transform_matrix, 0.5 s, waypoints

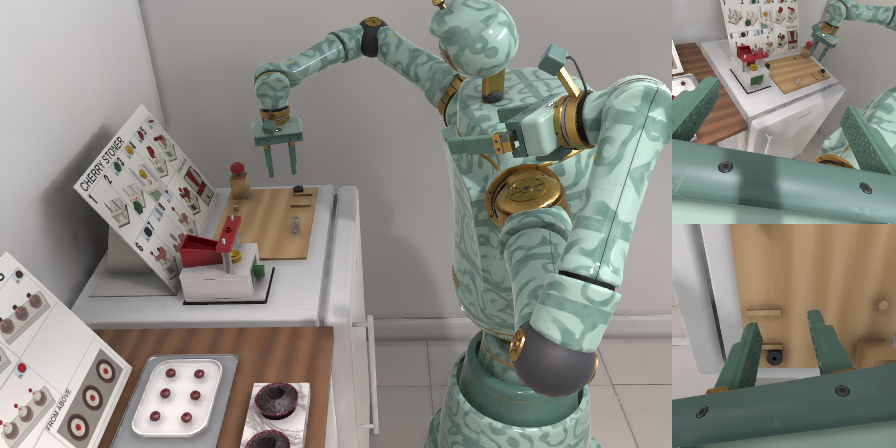R 510 -310 119, -1 12 -99, 100 10 0, 42. L 189 285 455, 66 -68 -33, -72 -70 1, 110. Base. Camera 404 1105 831, -1 -85 -53, -100 5 -7
right matrix: -0.098 0.995 -0.011 0.510 0.988 0.099 0.116 -0.310 0.116 0.000 -0.993 0.119; gripper: 0.042
left matrix: 0.234 -0.716 0.658 0.189 -0.227 -0.698 -0.679 0.285 0.946 0.009 -0.325 0.455; gripper: 0.110
base: 0.000 0.000 0.000

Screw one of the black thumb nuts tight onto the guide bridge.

right matrix: -0.149 0.989 -0.003 0.478 0.989 0.149 -0.004 -0.397 -0.003 -0.003 -1.000 0.077
left matrix: 0.234 -0.716 0.658 0.189 -0.227 -0.698 -0.679 0.285 0.945 0.009 -0.326 0.455
